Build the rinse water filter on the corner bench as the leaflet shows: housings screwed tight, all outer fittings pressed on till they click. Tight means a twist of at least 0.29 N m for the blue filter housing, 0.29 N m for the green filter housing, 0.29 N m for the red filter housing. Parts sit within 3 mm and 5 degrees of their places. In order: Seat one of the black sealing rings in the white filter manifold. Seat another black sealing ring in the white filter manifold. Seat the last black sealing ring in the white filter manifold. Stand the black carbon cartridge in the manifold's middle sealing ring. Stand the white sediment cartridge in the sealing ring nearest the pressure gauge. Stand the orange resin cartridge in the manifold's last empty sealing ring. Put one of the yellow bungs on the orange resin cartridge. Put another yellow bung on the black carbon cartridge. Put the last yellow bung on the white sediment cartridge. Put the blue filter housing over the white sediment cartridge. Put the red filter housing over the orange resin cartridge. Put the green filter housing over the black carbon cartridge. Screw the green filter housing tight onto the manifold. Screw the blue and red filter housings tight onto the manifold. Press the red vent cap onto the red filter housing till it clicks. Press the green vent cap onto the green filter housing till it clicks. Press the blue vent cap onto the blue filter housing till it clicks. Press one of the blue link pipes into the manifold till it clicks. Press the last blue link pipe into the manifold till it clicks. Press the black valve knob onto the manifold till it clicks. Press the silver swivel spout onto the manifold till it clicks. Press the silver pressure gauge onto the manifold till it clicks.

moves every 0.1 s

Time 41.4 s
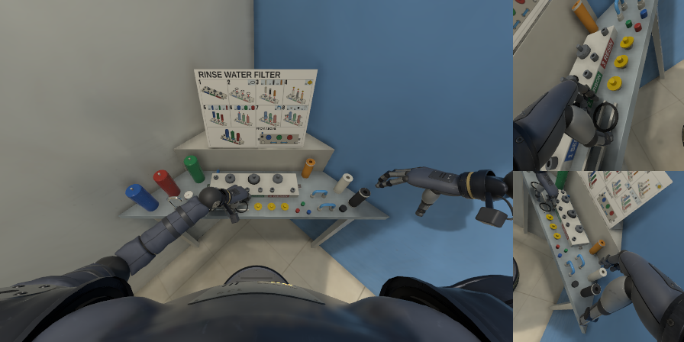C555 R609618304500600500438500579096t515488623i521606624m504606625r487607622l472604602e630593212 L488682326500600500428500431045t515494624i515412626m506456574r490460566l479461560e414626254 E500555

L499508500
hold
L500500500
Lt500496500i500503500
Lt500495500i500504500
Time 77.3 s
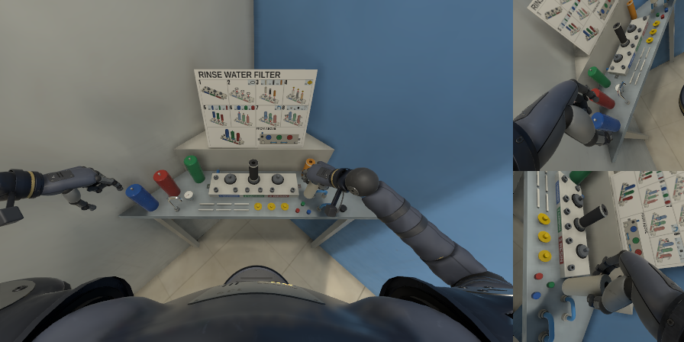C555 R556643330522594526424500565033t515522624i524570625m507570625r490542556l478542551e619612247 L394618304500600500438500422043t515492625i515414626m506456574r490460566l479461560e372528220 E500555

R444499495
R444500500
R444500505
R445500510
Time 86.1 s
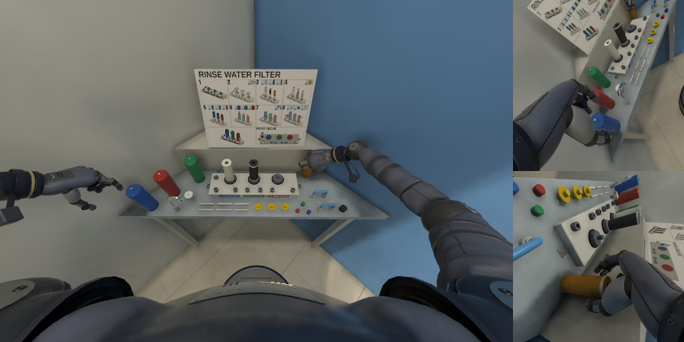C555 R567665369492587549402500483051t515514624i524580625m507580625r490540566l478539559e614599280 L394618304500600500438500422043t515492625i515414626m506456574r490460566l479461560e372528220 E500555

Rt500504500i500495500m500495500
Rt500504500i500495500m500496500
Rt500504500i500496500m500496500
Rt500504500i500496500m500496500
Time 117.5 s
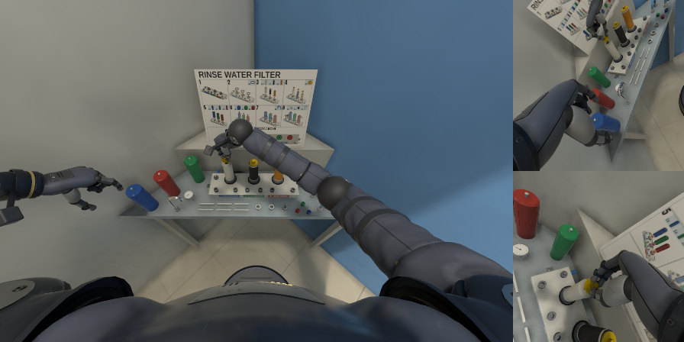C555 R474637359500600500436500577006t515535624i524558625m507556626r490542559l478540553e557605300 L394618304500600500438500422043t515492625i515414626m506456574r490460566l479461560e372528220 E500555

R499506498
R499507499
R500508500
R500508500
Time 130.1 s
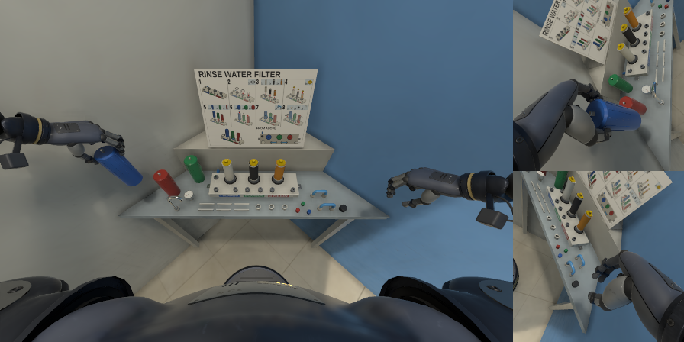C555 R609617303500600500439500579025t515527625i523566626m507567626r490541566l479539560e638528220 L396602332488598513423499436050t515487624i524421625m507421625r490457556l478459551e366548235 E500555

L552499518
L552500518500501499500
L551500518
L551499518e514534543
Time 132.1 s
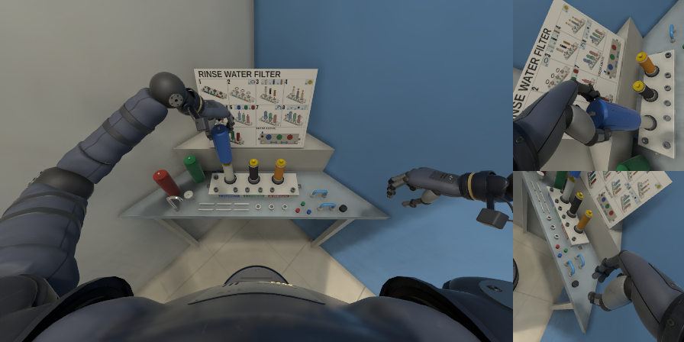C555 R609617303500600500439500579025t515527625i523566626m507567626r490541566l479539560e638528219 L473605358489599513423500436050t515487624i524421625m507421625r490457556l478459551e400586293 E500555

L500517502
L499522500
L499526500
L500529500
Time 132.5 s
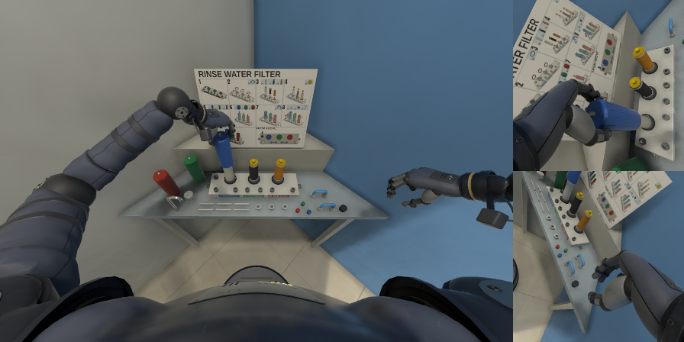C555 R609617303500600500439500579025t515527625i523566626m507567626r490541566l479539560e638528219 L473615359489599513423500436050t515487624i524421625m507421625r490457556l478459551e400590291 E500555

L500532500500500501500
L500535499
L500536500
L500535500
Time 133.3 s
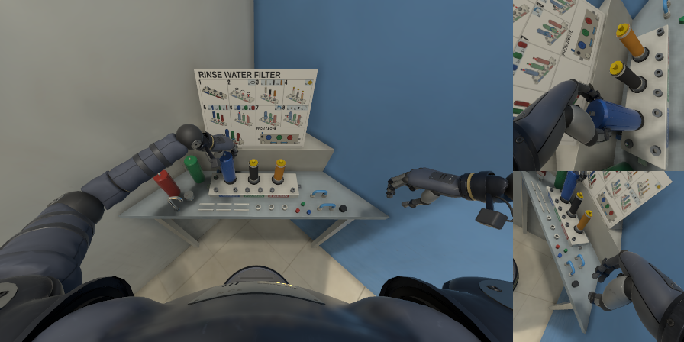C555 R609618303500600500439500579025t515527625i523566626m507567626r490541566l479539560e638528220 L473640359488598513423499436050t515487624i524421625m507421625r490457556l478459551e401599285 E500555

hold
hold
hold
hold
L499499499
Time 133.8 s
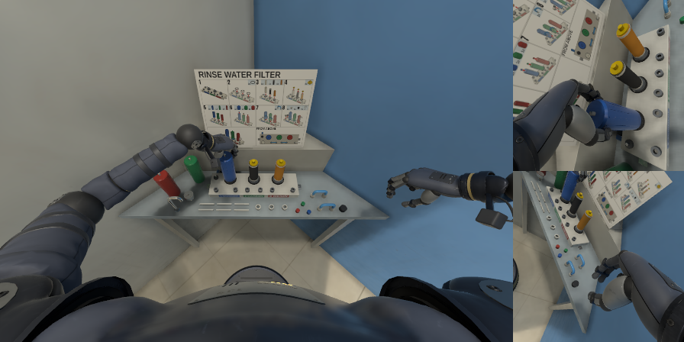C555 R609618303500600500439500579025t515527625i523566626m507567626r490541566l479539560e638528220 L473640359488598513423499436050t516487624i524421625m507422625r490457556l478459551e401599285 E500555

hold
L500499500
L500499500
Lt501477496
L500500500
L500502500
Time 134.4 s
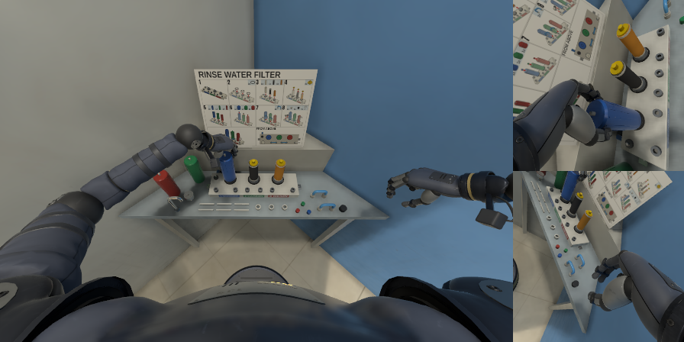C555 R609618303500600500439500579025t515527625i523566626m507567626r490541566l479539560e638528220 L473640359488598513423499436050t516487624i524421625m507422625r490457556l478459551e401599285 E500555

L500505500
L500506500
L500506499
hold
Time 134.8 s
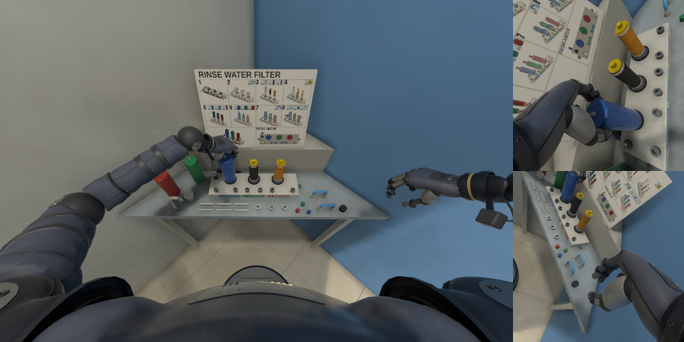C555 R609618303500600500439500579025t515527625i523566626m507567626r490541566l479539560e638528220 L473642359488598513423499436050t515487624i524421625m507422625r490457556l478459551e401600285 E500555

hold
L500499500500500499500
hold
hold
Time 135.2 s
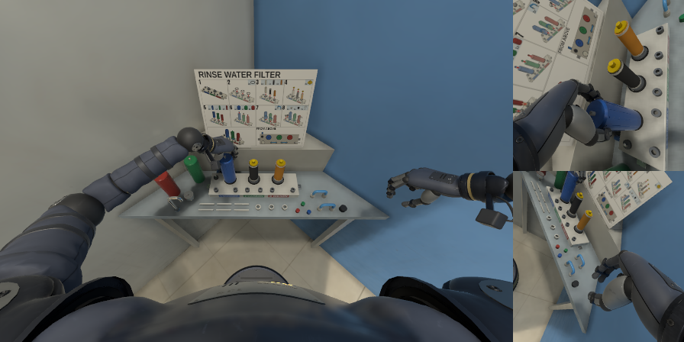C555 R609618303500600500439500579025t515527625i523566626m507567626r490541566l479539560e638528220 L473643359489599513423500436050t515487624i524421625m507422625r490457556l478459551e401600284 E500555

L500500499500517500500t500477496
L499500499500534500500
L499500499500539500500
L499500500500540500500
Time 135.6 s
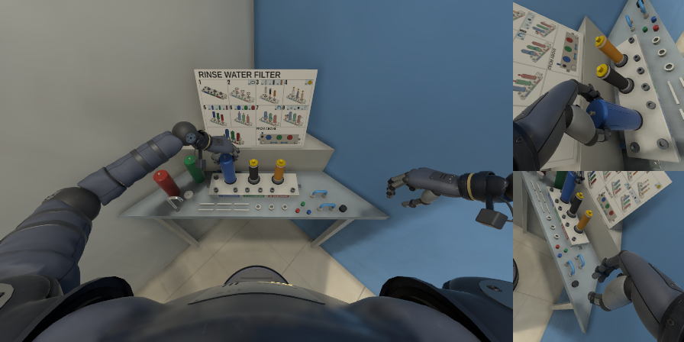C555 R609618303500600500439500579025t515527625i523566626m507567626r490541566l479539560e638528220 L473643359494599516404499471050t515487624i524421625m506422625r490457556l478459551e400596287 E500555

L498500500500541500500
L498500500500540500500
L499500500500540500500
L499500500500538500500t500483497i499509499m499508498
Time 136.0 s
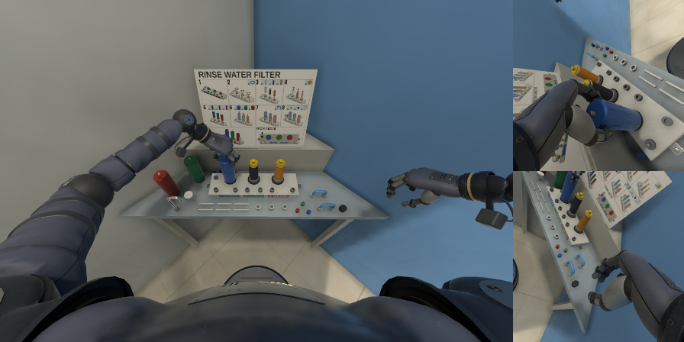C555 R609618303500600500439500579025t515527625i523566626m507567626r490541566l479539560e638528220 L473643359505598517405499531050t515487624i524421625m507422625r490457556l478459551e408593295 E500555

L499499500500524500500t500494500i500503500m500503500
Lt500501500i500499500m500499500
Lt500502500i500498500m500498500
R500499499 L500500500t499503500i500497500m500497500
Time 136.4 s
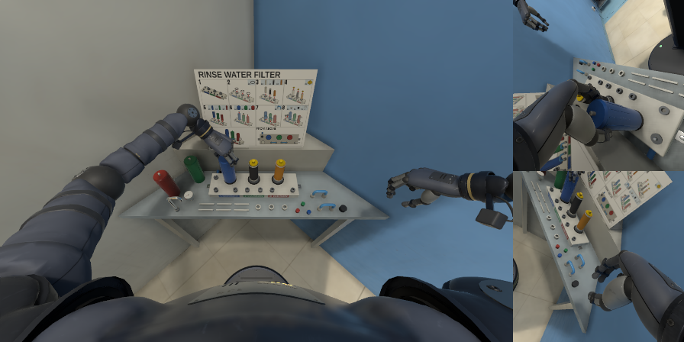C555 R609618303500600500439500579025t515527625i523566626m507567626r490541566l479539560e638528220 L473643359509598516414500550054t515489624i524419626m506420625r490457556l478459551e412592298 E500555

Lt499504500i500496500m500496500
R500500500 Lt500507500i500492500m500492500r500502504l500500503
Lm500493500l500501503
Lt500503500r500502507l501502506
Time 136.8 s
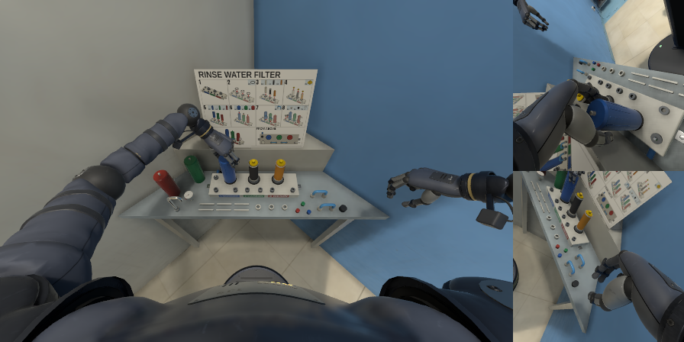C555 R609618303500600500439500579025t515527625i523566626m507567626r490541566l479539560e638528219 L473643359509598515414500550066t515494624i524413626m506414625r490458558l478459552e412592299 E500555

Lr500500504l500501503
L499500499r500500502
Lr500500502l500500502
hold
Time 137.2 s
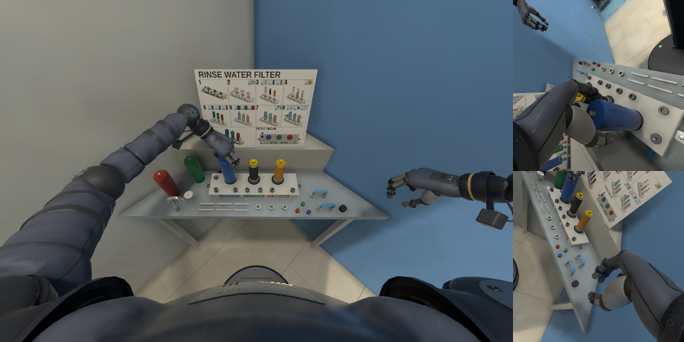C555 R609618303500600500439500579025t515527625i523566626m507567626r490541566l479539560e638528220 L473643359508598515414499550070t515496624i524411626m506411625r490459563l478460557e412592299 E500555

Lr500500502
Lr500500502l501500501
Ll501500501
Lr500501501
hold
L500501500l500500501
hold
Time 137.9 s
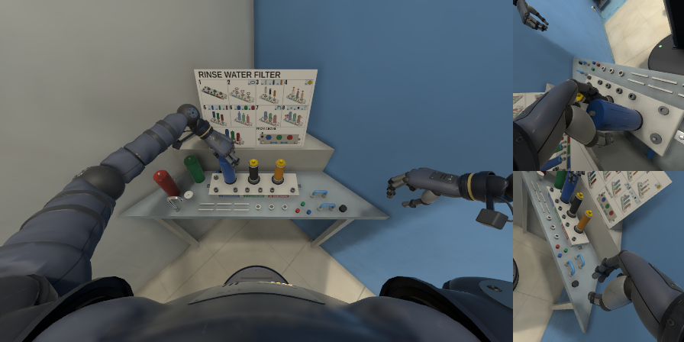C555 R609618303500600500439500579025t515527625i523566626m507567626r490541566l479539560e638528220 L473643359508598515414499550070t515496624i524411626m506411625r490460566l479461559e412592299 E500555

hold
hold
L500489500t500501500i500498500m500498500
L499478500
L493470499500498500500
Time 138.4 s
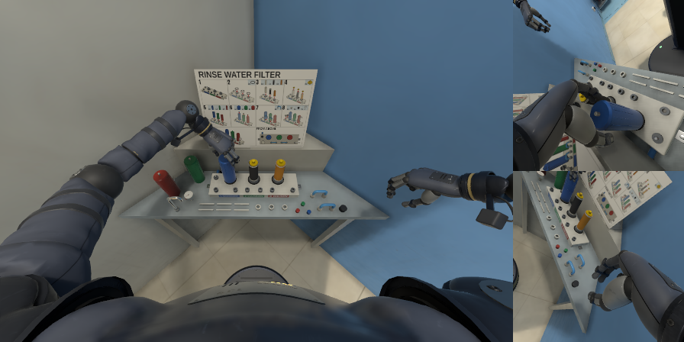C555 R609618303500600500439500579025t515527625i523566626m507567626r490541566l479539560e638528219 L473638359508598516414499550072t515496624i524409626m506410625r490460566l479460560e411590299 E500555

L487468497500495500500t500501500
L481476496500490500500
L478488495499485500500
L474495494499482500500
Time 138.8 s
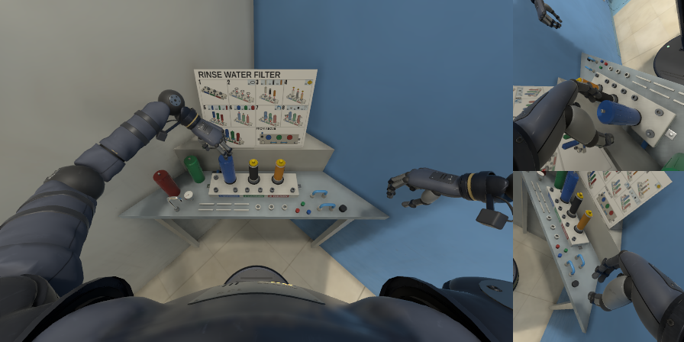C555 R609618303500600500439500579025t515527625i523566626m507567626r490541566l479539560e638528220 L465628357506599516407499537073t515497624i524409626m506409625r490460566l479460560e402587295 E500555

L471497495500482500500
L470498494500482499500
L470499494500482499500e473494475
L470499494500482500500
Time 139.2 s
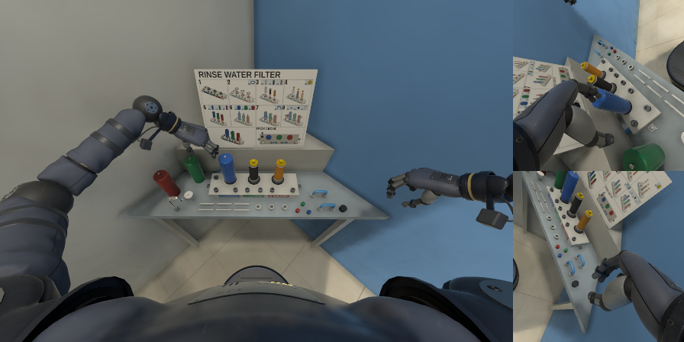C555 R609618303500600500439500579025t515527625i523566626m507567626r490541566l479539560e638528220 L452627355502598517400500510073t515497624i524409626m506409625r490460566l479460560e390586284 E500555

L470500494500482500500
L471501495500482500500
L471502494500482500500
L470503494500482500500
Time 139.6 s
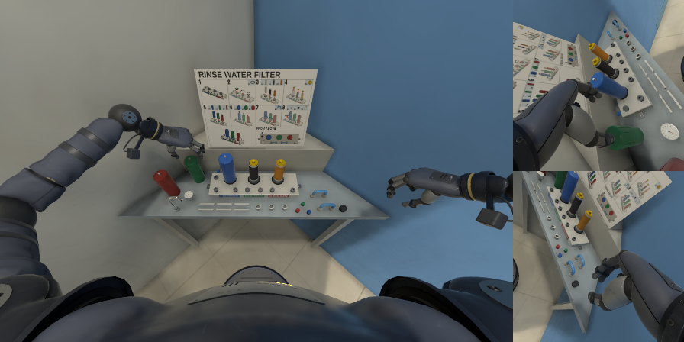C555 R609618303500600500439500579025t515527625i523566626m507567626r490541566l479539560e638528219 L439628352497598517402500482073t515497624i524409626m506409625r490460566l479460560e381583273 E500555

L470504494500482500500
L470505495500483500500
L470506495500483500500
L471507494500482500500
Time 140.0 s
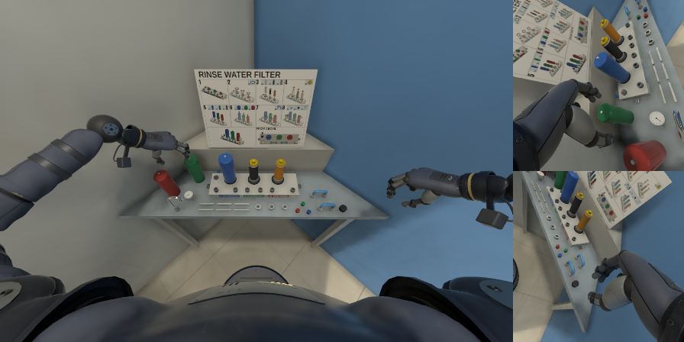C555 R609618303500600500439500579025t515527625i523566626m507567626r490541566l479539560e638528220 L425630350493599515410500456073t515497624i524409626m506409625r490460566l479460560e375579262 E500555

L471508494500482500500
L471508495500482500500
L472508495500482501500
L475509495500484501500
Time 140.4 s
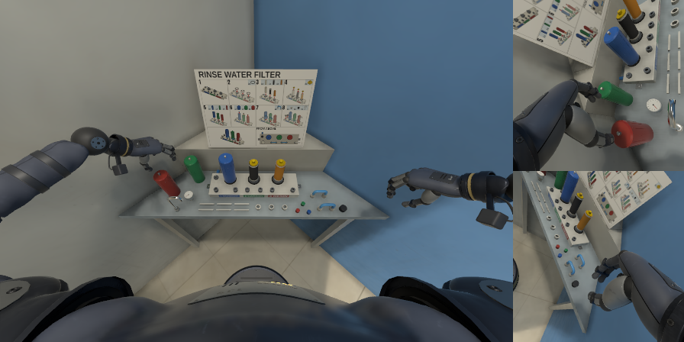C555 R609618303500600500439500579025t515527625i523566626m507567626r490541566l479539560e638528220 L413633347488599512426500433073t515497624i524409626m506409625r490460566l479460560e371574254 E500555

L479511496500486500500
L486515498500492500500
L492517499
L497512499
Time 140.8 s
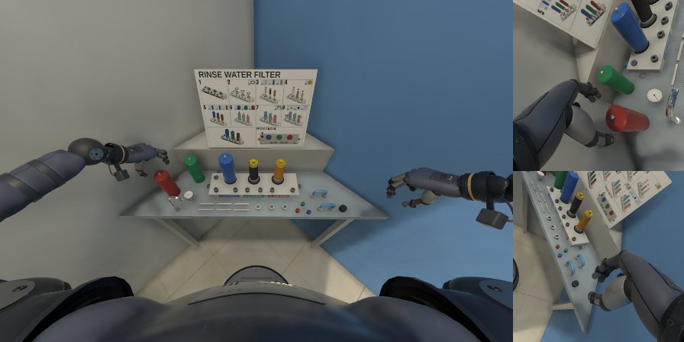C555 R609618303500600500439500579025t515527625i523566626m507567626r490541566l479539560e638528220 L406640346487599511435500424073t515497624i524409626m506409625r490460566l479460560e370573251 E500555

hold
R500500500
L501500500
L501501500
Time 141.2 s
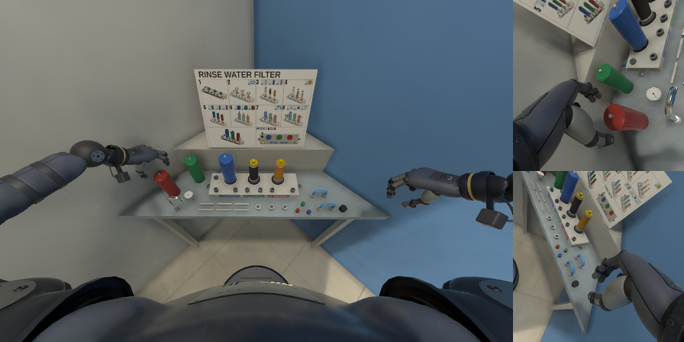C555 R609618303500600500439500579025t515527625i523566626m507567626r490541566l479539560e638528220 L406641346487599511435500424073t515497624i524409626m506409625r490460566l479460560e370574251 E500555

L501509499500499500500
L501518499501499500500
L501523499
L500524500
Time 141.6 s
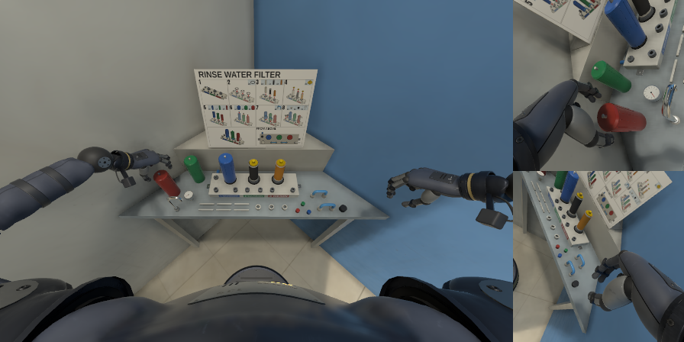C555 R609618303500600500439500579025t515527625i523566626m507567626r490541566l479539560e638528220 L406646346487598511436500423073t515497624i524409626m506409625r490460566l479460560e371576251 E500555

L500521500
L500515500e502504503
L500508499
hold
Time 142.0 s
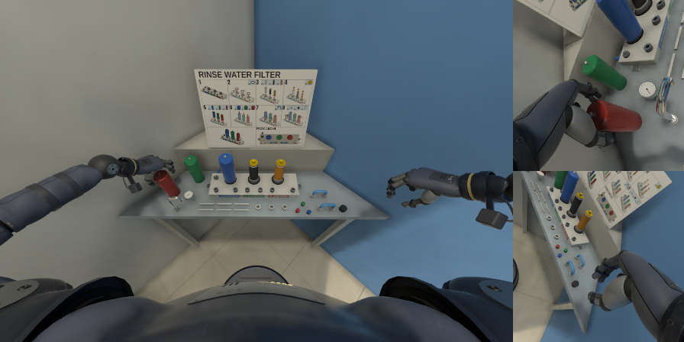C555 R609618303500600500439500579025t515527625i523566626m507567626r490541566l479539560e638528220 L406654345487598512436500424073t515497624i524409626m506409625r490460566l479460560e372579252 E500555

hold
L500499500t500496500i500503500m500504500
Lt500495500i500504500m500505500
Lt500495500i500504500m500505500
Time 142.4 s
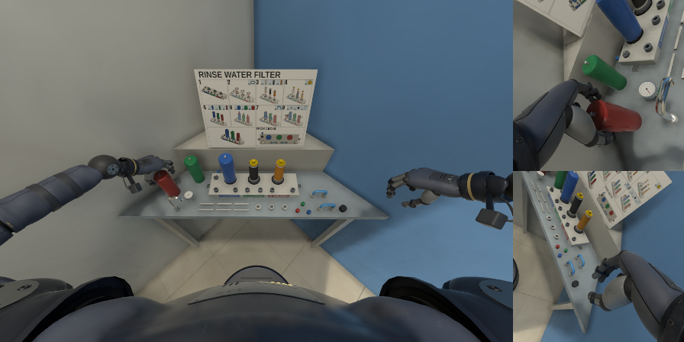C555 R609618303500600500439500579025t515527625i523566626m507567626r490541566l479539560e638528220 L406654345486598512436500424066t515493624i524412626m506413625r490460566l479460560e372579252 E500555

Lt500495500i500504500m500505500
Lt500495500i500505500m500505500
Lm500505500
Lt500496500i500505500m500505500
